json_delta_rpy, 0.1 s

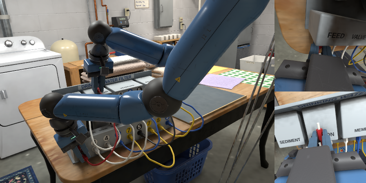R 592 74 231, 30 -19 -94, -55 -84 0, 14. L 564 233 41, -9 -30 -95, -52 -80 30, 13. Base. Camera 108 711 485, 42 -84 -33, -90 -43 -5

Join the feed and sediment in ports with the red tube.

{"right": {"grip": 0.00}, "left": {"position": {"x": 0.9, "y": 0.4, "z": 0.1}, "grip": 0.00}, "base": {"forward": -0.3, "left": 0.1, "turn_left": 0.0}}
